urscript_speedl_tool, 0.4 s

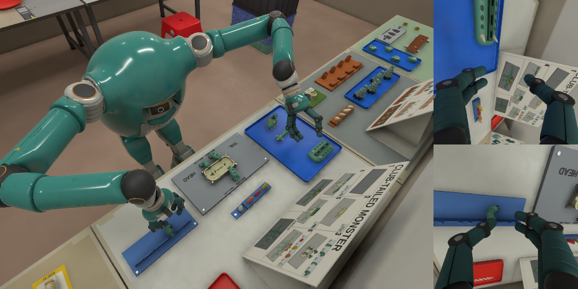R -116 703 273, 15 98 10, 60 -18 78, 30, tips 0 -24 146, 12 23 146, -12 23 147. L 334 645 545, 42 64 -64, 52 -75 -42, 64, tips 0 41 145, 12 -40 146, -12 -40 146. Base. Camera 777, 2 79 61, 100 -3 0

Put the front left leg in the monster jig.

speedl(in_tool([-0.009, -0.059, 0.022, -0.05, 0.11, 0.00]), a=5) # right
rq_move(194) # right
set_thumb([0.000, 0.000, 0.000]) # right
set_index([0.000, 0.000, 0.000]) # right
set_middle([0.000, 0.000, 0.000]) # right
speedl(in_tool([0.000, 0.000, 0.000, 0.00, 0.00, 0.00]), a=5) # left
rq_move(126) # left
set_thumb([0.000, 0.000, 0.000]) # left
set_index([0.000, 0.000, 0.000]) # left
set_middle([0.000, 0.000, 0.000]) # left
set_base([0.000, 0.000, 0.000])
